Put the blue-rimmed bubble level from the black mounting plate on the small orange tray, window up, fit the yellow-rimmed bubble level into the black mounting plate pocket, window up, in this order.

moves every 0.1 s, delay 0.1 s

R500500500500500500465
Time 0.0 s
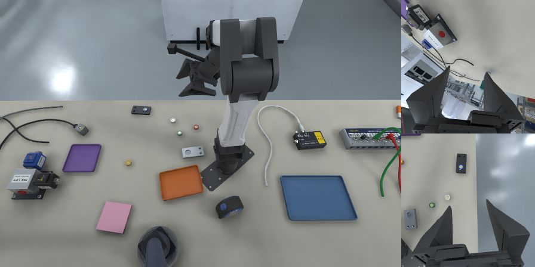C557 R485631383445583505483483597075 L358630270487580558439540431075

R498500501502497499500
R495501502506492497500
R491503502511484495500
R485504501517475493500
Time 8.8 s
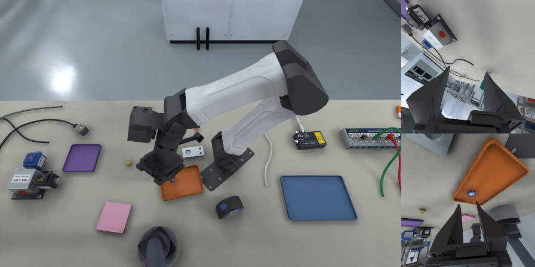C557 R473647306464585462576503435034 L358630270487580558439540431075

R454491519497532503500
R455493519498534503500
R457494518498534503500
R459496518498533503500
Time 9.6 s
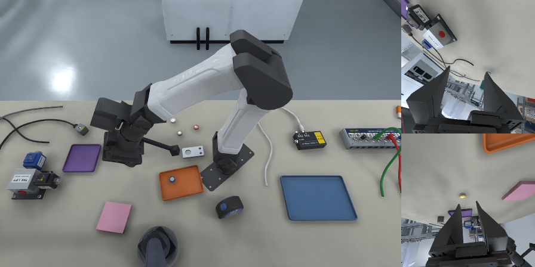C557 R446646318443582495510501401034 L358630270487580558439540431075

R490510506499510500500
R494506504
hold
R498502502500502500500
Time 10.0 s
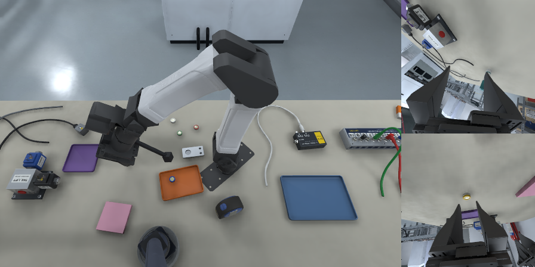C557 R443649320443582500500500400034 L358630270487580558439540431075

R499502502
hold
R499501502500501500497
R499504501500501500497
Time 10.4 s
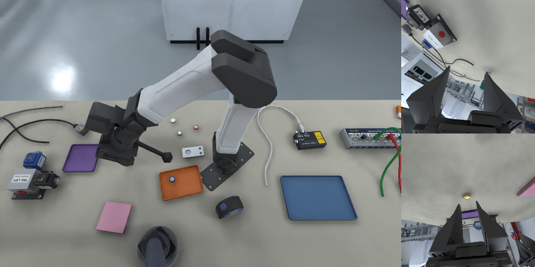C557 R443649320443582500500500400033 L358630270487580558439540431075

R499508499499501499497
R498512500499500500500
R499514501
R500513501
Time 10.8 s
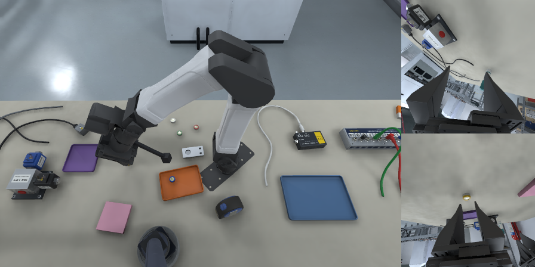C557 R442651319442582499500499400028 L358630270487580558439540431075

R501510501
hold
hold
hold
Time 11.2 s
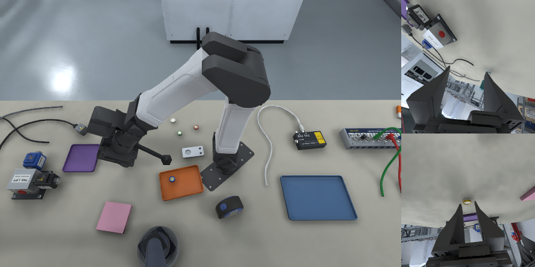C557 R442653319442582499500499400028 L358630270487580558439540431075

R501504501500500499485
hold
hold
R501504501500500499493
R500500501500500500500
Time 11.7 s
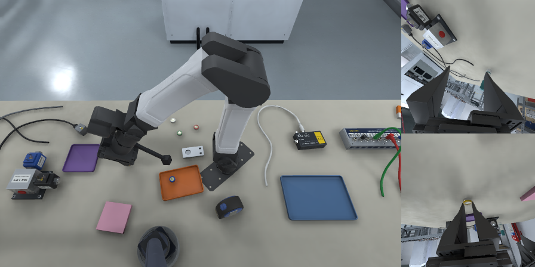C557 R442653319442582499500499400017 L358630270487580558439540431075

R499492501500500501500
R498484505500501501504
R499475511500503502500
R498470524500507502500
R500470538499512502500
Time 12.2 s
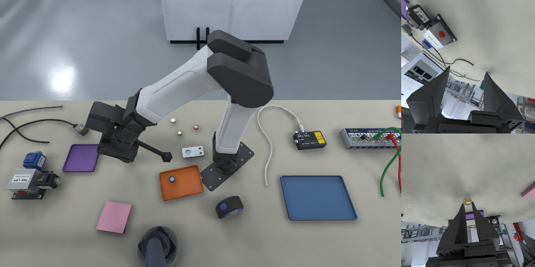C557 R443648323443582502496499400017 L358630270487580558439540431075

R502478551499516500500
R505489559499519498500
R506496563499520497500
R507499566499521496500
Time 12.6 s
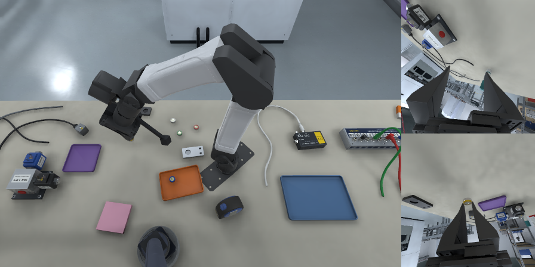C557 R444643344446583514473498404017 L358630270487580558439540431075

R508501565499521496500
R509503563499521497500
R509506558500519497500
R506510549500516498500
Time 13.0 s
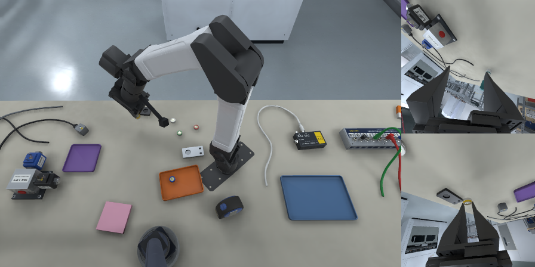C557 R447644367454585526449499414017 L358630270487580558439540431075

R504513534500511499500
R504515520500507499500
R503511510500505499500
R502508505
